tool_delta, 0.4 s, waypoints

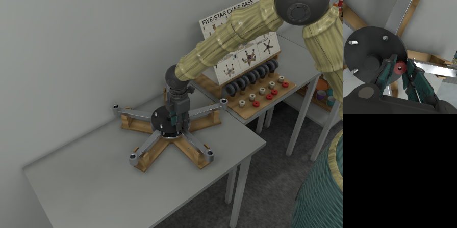R -8 921 865, 0 100 1, 52 0 -85, 26. Camera 1033, -3 71 70, 100 4 0

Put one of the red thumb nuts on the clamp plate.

R500501503500500500511
